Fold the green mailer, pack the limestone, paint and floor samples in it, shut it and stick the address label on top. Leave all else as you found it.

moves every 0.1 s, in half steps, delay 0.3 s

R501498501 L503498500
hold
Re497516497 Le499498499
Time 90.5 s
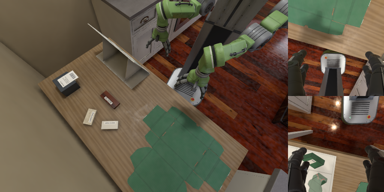C566 R527662409500600500588500452126t518426647i518574647m482574647r482426647e590615451 L565653330500600500412500548126t518574647i518426647m482426647r482574647e629605372

R504500501
R503498500
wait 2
B501501500
B505505497
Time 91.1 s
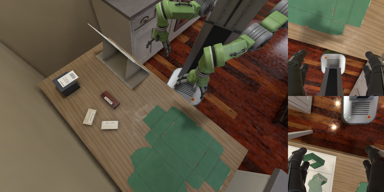C566 R527662409500600500588500452126t518426647i518574647m482574647r482426647e590617451 L565653330500600500412500548126t518574647i518426647m482426647r482574647e629605372

B512513491
B520522485
B527530480
B534537476
B539542472
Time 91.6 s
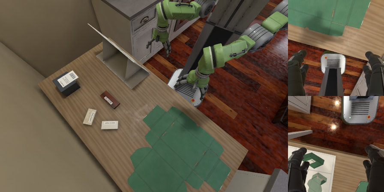C566 R528662407500600500587500450126t518426647i518574647m482574647r482426647e591617448 L565652328500600500413501550126t518574647i518426647m482426647r482574647e629605369

B543545470
L499500502 B544547468
B544546468
B543544469
B540542472
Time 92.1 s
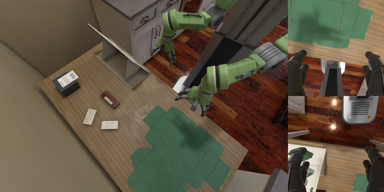C566 R534662388500600500581500442126t518426647i518574647m482574647r482426647e600617426 L563652306500600500419500558126t518574647i518426647m482426647r482574647e630605343

B535538475
B528531479
B521523484
B514515490
B506507496
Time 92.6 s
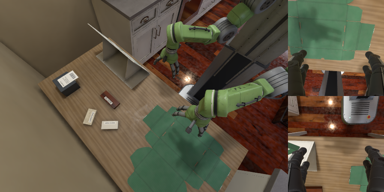C566 R538662369500600500574500433126t518426647i518574647m482574647r482426647e608617399 L557653284500600500426500567126t518574647i518426647m482426647r482574647e628605313

hold
hold
hold
hold
hold
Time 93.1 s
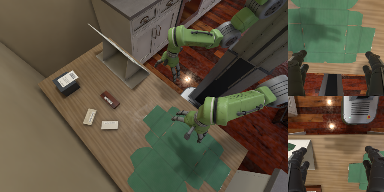C566 R538662366500600500573500431126t518426647i518574647m482574647r482426647e610617391 L556652280500600500427500569126t518574647i518426647m482426647r482574647e627605305

hold
hold
hold
hold
R502502501 L504502502
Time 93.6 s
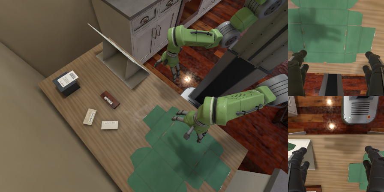C566 R538662365500600500573500431126t518426647i518574647m482574647r482426647e609617391 L555653280500600500427500569126t518574647i518426647m482426647r482574647e627605305

R503516499e498516499 L503516499e498516499
R503530499e498532499 L501532498e498532499
R503538499e498540499 L503540499e498540499
R502534501e498538499 L503532499e498536499
R502520501e498524499 L502520501e498524499
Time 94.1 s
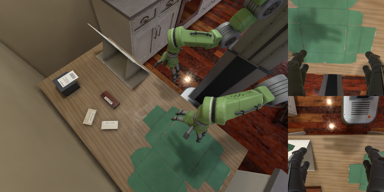C566 R538665366500600500573500431126t518426647i518574647m482574647r482426647e609618391 L556655280500600500427500569126t518574647i518426647m482426647r482574647e627606305

hold
L504498502
hold
hold
hold
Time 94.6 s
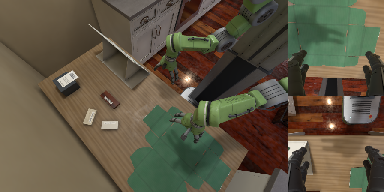C566 R538671366500600500573500431126t518426647i518574647m482574647r482426647e609626391 L555661280500600500427500569126t518574647i518426647m482426647r482574647e627614305

R501500498500498500500
R498502492500492500500
R489506478500482500500
R479510459501468498500
R472512439500456496500e448494479 Le498502499
R467512423500446496500e441490470
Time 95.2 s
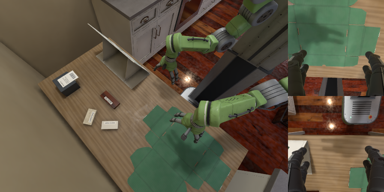C566 R538671365500600500575500433126t518426647i518574647m482574647r482426647e608626391 L555661280500600500427500569126t518574647i518426647m482426647r482574647e627614305

R468510408499436497500e437486461 Le498502499
R476506394497428496500e435480451 Le498504499
R483498384498424495500e438474441 Le498504499
R494492381498424495500 L504498500
R503486381497426496500
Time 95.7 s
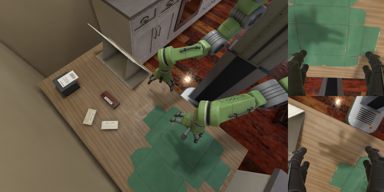C566 R530675347504600502596497472126t518426647i518574647m482574647r482426647e594625383 L555661280500600500427500569126t518574647i518426647m482426647r482574647e627614305

R514482387497428496500
R523478399497434496500
R528478415497444496500
R527480433497456496500
R521484452498468499500
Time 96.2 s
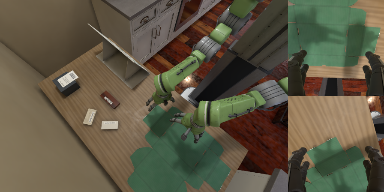C566 R528673315507600506591491541126t518426647i518574647m482574647r482426647e579618365 L555661280500600500427500569126t518574647i518426647m482426647r482574647e627615305

R514488474498482499500
R507494490498492499500
hold
hold
hold
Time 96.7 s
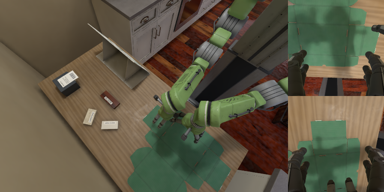C566 R534669299507599508570489571126t518426647i518574647m482574647r482426647e577614355 L556661280500600500427500569126t518574647i518426647m482426647r482574647e627615305

hold
R504498502
hold
R504496500
hold
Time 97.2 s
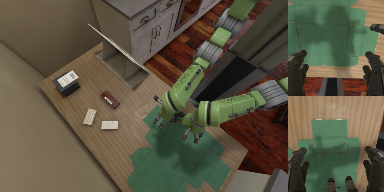C566 R534669299507599508568489572126t518426647i518574647m482574647r482426647e577614355 L555661280500600500427500569126t518574647i518426647m482426647r482574647e627615305

hold
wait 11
L505502496498500499500
L509508487492498498500
L515516476488498498500
L520522468481498497500
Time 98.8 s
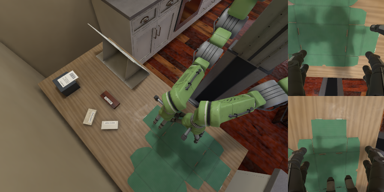C566 R534669299507599508568489572126t518426647i518574647m482574647r482426647e577614355 L555661280500600500427500569126t518574647i518426647m482426647r482574647e627615305

L524524456475496496500
L529526447469496494500
L535528439464498494500
L539526432458500493500
L541522424452502492500
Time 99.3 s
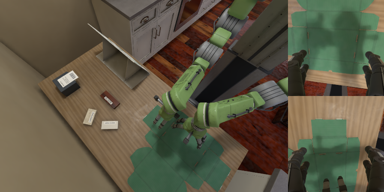C566 R534669299507599508568489572126t518426647i518574647m482574647r482426647e577614355 L559666273503599489426510567126t518574647i518426647m482426647r482574647e629617305

L543514421447504492500
L543504421446508491500
L538490423441514491500
L529476425439522490500e542522514
L520464434439530487500e544520515
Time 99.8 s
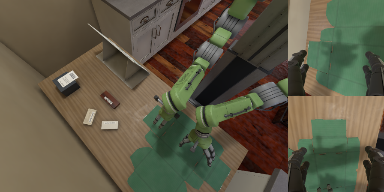C566 R534669299507599508568489572126t518426647i518574647m482574647r482426647e577614355 L570673251510585449428541556126t518574647i518426647m482426647r482574647e637624308

L510450444436536483500e547522514
L495438459436542479500e547522514
L480430473437546473500e545520513
L468426492437552466500e545516513
L459426512436554458500e545514513
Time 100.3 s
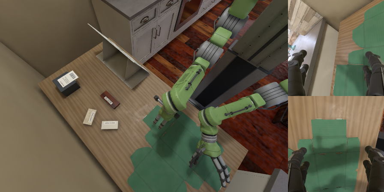C566 R534669299507599508568489572126t518426647i518574647m482574647r482426647e577614355 L576664231501545411445575538126t518574647i518426647m482426647r482574647e648631312

L452432531435554451500e543510512
L446446546437554445500e540508510
Re498500499 L442464560438554439500e535504510
L443486567438552434500
L445510568441550434500
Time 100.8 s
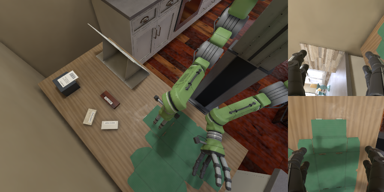C566 R534669299507599508568489572126t518426647i518574647m482574647r482426647e577614355 L565644230462498407488599502126t518574647i518426647m482426647r482574647e660634315

L449530565446548432500
L453546557450546432500
L458554543457544433500
L465560531461542433500
L474562522465542435500
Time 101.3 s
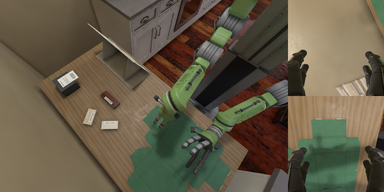C566 R534669298507599508568489572126t518426647i518574647m482574647r482426647e577614355 L548643247420492440533577446126t518574647i518426647m482426647r482574647e667635317

L485560510469542440500
L496554503472542442500
L509550496475540445500
L523544492477540446500
L536538488479540447500
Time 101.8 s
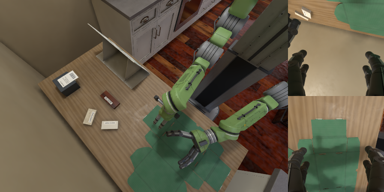C566 R534669299507599508568489572126t518426647i518574647m482574647r482426647e577614355 L539660256409529472536527411126t518574647i518426647m482426647r482574647e662633313

L549532486480540448500
L557526483484540450500
L565520481486538451500
L570512476486538454500
L575506475489536458500
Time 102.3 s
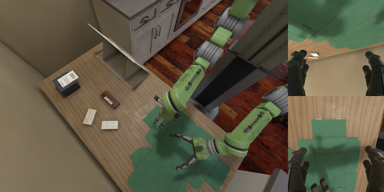C566 R534669298507599508568489572126t518426647i518574647m482574647r482426647e577614355 L547673254426567493504495400126t518574647i518426647m482426647r482574647e654628305

L577498476491534459500
L577492476494532460500
L575488475495530463500
L572484476495528468500
L569484478497524469500
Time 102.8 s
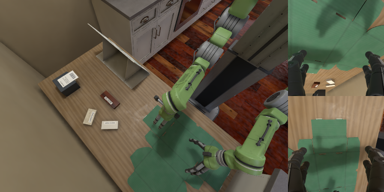C566 R534669298507599508568489572126t518426647i518574647m482574647r482426647e577614355 L565678248455589504470489405126t518574647i518426647m482426647r482574647e650623297

L563482480499522472500
L558480481500520475500
L550480484498518478500
L542480486499516481500
L535484490501512485500
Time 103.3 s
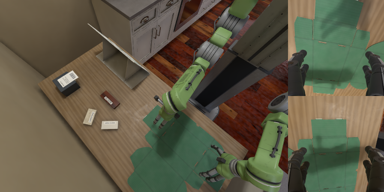C566 R534669298507599508568489572126t518426647i518574647m482574647r482426647e577614355 L587674240488599507442499418126t518574647i518426647m482426647r482574647e648618292

L527486492500508488500
L521492495500506491500
L512494500
L504496500
hold
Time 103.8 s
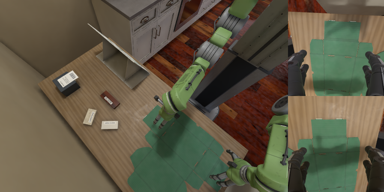C566 R534669298507599508568489572126t518426647i518574647m482574647r482426647e577614355 L598669236505600508432509427126t518574647i518426647m482426647r482574647e647614289

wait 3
L501498503
L503498504
L503498504
hold
L501498503
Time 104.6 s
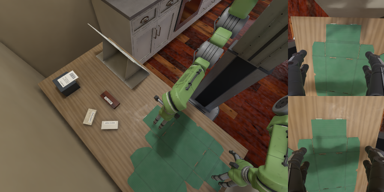C566 R534669298507599508568489572126t518426647i518574647m482574647r482426647e577614355 L600669236507599508432511428126t518574647i518426647m482426647r482574647e647614289

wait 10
R487518502t500505500i500495500m500495500r500505500 L501516489t500494500i500506500m500506500r500494500
R473538504t500511500i500489500m500489500r500511500 L501538473t500489500i500511500m500511500r500489500
R461552501t500511500i500489500m500489500r500511500 L500554462t500489500i500511500m500511500r500489500
R454562500t500505501i500496501m500496501r500504501 L499562456t500497501i500504501m500504501r500496501
R451566503t500512502i500480503m500480503r500520503 L501566453t500488502i500521503m500521503r500479503
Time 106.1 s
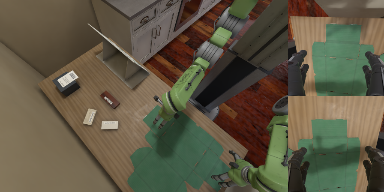C566 R533670299507599508568489572126t518428647i518572647m482572647r482428647e576615354 L600670235507599508432511428126t518572647i518428647m482428647r482572647e646614288

R452564504t500499499i500497499m500497499r500503499 L502564455497502501500t500501500i500503500m500503500r500497500
R460554503498502504500t500499498m500501498 L503554461t500501498i500499498m500499498r500501498
R469542503t500499499i500500499m500500499r500500499 L503542470t500501499i500500499m500500499r500500499
R484522505t500501500i500504499m500504499r500496499 L501522485t500484501i500523500m500523500r500477500
Lt500499500i500497499m500497499r500503499
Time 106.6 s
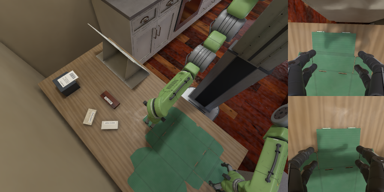C566 R522686299508599509568488572096t518443648i518554649m482554649r482446649e568616350 L600686224508599509432512428096t518558648i518446649m482446649r482554649e642614278

hold
hold
R502498501
hold
R500500500
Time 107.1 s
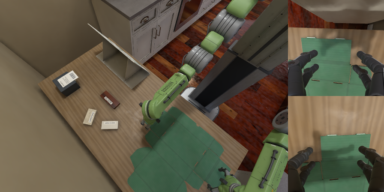C566 R517693299507599508569489572103t518440647i518559647m482559647r482441647e565615349 L600693219507599508431511428095t518557647i518446648m482446648r482554648e641613274

R500500500 L502498501
hold
R502498501
hold
hold
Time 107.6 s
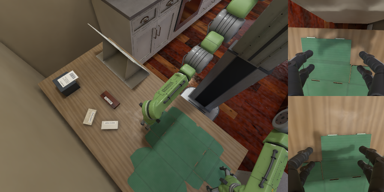C566 R516694299507599508569490572103t518440647i518560647m482560647r482440647e565615349 L600694219507599508431511428103t518560647i518440646m482440646r482560646e641613275

R504518505 L503520504
R506538506 L503538506
R511534506 L502534513
R518518505498500499500 L503520520
R528510520 L510508533
R533502536 L520502547
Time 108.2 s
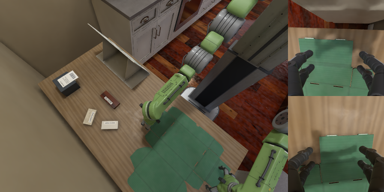C566 R517697299507599508569489572104t518440647i518560647m482560647r482440647e564615348 L600697219508599508431511428103t518560647i518440646m482440646r482560646e640613274

R535502549 L528502556
R533502552r500502501 L530500557r500498501
R530500553 L529500555
R529500555r500502501 L530502553r500498501
R529502555r500502500 L530502553
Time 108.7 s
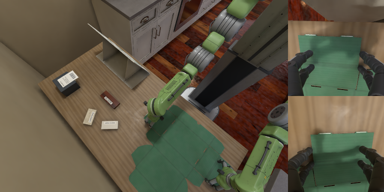C566 R523700305507600507569490572104t518440647i518560647m482560647r482439646e572622356 L603701228507600507431510428104t518560647i518440646m482440646r482561646e646621283

R530502553r500503500 L532502554
R530502550 L530502553
R526500544 L525502546r500498500
R515500526 L515502526
R506500510 L506502510r500498500
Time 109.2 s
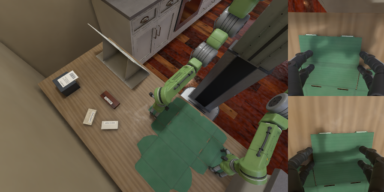C566 R531700319507600506569491572104t518440647i518560647m482560647r482439646e582628368 L611700242507600507431509428104t518560647i518440646m482440646r482561647e656627297

hold
Lr500498501
R502498501t500502500i500498500m500498500 L502498501t500497499i500503500m500503500r500496500
R504482500500502500500t500506500i500490501m500490501r500510501 L503488504t500492500i500509500m500509500r500491500
R506464497500508500500i500490501r500511501 L502474505t500489500i500513500m500513500r500488500
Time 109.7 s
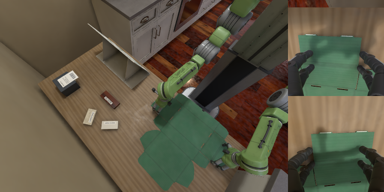C566 R535700325507600507569490572104t518440647i518560647m482560647r482441646e586630373 L614700248507600507431510428104t518560647i518440646m482440646r482560646e659629302

R514462492502518501500t500499500i500501500m500501500r500499500 L502466513499500502500t500490500i500513500m500513500r500500501
R521472486502526501500 L502468522495498504500i500513494m500513494r500504500
R527482483501532503500 L501480535493498508500t500496500i500512489m500512489
R524490486499528502500 L501490537495500509500t500495498i500512485m500512485
R510496494500516500500 L500496521t500493494i500504493m500504493
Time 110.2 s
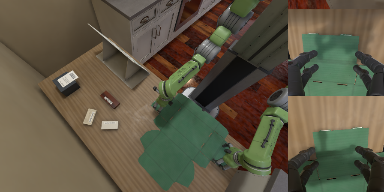C566 R536695323507600507574490567091t518445647i518552647m482553647r482449647e587629373 L614696249507600507431509428081t518549647i518452646m482452646r482551647e660628304

Lt500492491i500503495m500503495
L498500499500500500500t500490488
Lt500487493i500508498m500508498r500486501
Lt500502503i500500499m500500499r500499500
R504498502 Lt500503501i500499500m500499500r500496500
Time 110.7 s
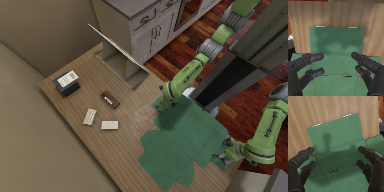C566 R540692321507600506585491551099t518442647i518558647m482558647r482443647e588628373 L614693255502600503431504428056t518539641i518467633m482467633r482555646e665629310

Lt500502497r500495499
Lt500498494i500499500m500499500r500489494
Lt500497496r500488490
Lt500498498r500487486
Lt500495501i500510496m500510496r500488501
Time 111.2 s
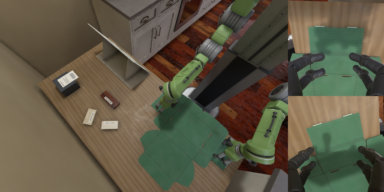C566 R540692320507600506585491551099t518442647i518558647m482558647r482443647e588628373 L614693255502600503431504428049t518534636i518470631m482470631r482550647e665629310

Lt500504504i500500499m500500499r500505505
R504498500500504500500 L502498508499500502500t500501499i500498501m500498501r500499495
R513496493499516502500 L503496524495500504500t500496498i500506498m500506498r500489491
R523494487500526504500 L502494538493500508500t500501499i500498501m500498501r500504499
R527492483500532504500 L503494549493500510500t500500499i500497501m500497501r500503497
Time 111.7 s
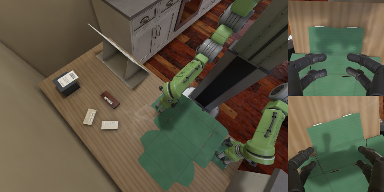C566 R540692320507600506585491551099t518442647i518558647m482558647r482443647e588628373 L614693255502600503431504428040t518530633i518474629m482474629r482532640e665629310

R528494481498536504500 L503496554492500511500r500503497
R528494479498538504500 L500496555491500513500
R529494480501536503500 L500496555491500513500
R529492480499536502500 L500496555492500511500
R528492479499538502500 L501496553492500511500
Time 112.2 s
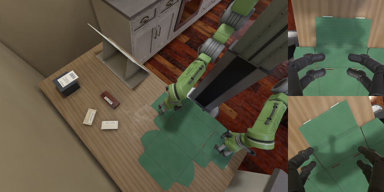C566 R545691316506600504595494529100t518442647i518558647m482558647r482443647e591627374 L614692265494600497431494428045t518531631i518470631m482470631r482532632e674630320

R528494481499536502500 L501496553492498511500
R528494481499536502500 L500496555491498513500
R528492481501536503500 L500496555491500513500
R529492480501538503500 L502496556492500511500
R529494480499538502500 L500494555492500511500
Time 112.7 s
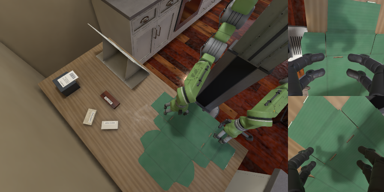C566 R553690310504600502600496494100t518442647i518558647m482558647r482443647e593626374 L614691279484598488433480428045t518531631i518469631m482469631r482531631e688629329

R528492479498536504500 L501496553492500511500
R528494481499536502500 L503500554492500514500
R528496479499536502500 L505506550493500512500
R522500473499536502500 L506516544495500509500
R512510470499534502500 L507526538496500507500
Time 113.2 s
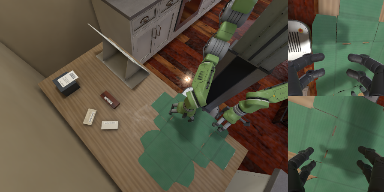C566 R561688305501600501591499460100t518442647i518558647m482558647r482443647e595624372 L613690293473594479436466431045t518531631i518469631m482469631r482531631e703626330

R499524465499526502500 L509534525
R489528469499516502500 L508530515
R493516483
R497504496 L501502503
hold
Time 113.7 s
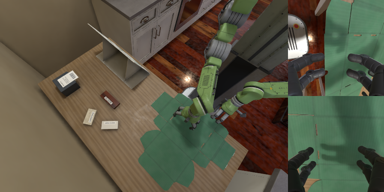C566 R565690297499600501574501433100t518442647i518558647m482558647r482443647e594623367 L615695304466591474440458432045t518531631i518469631m482469631r482531631e711625321

hold
hold
hold
R501498503
hold
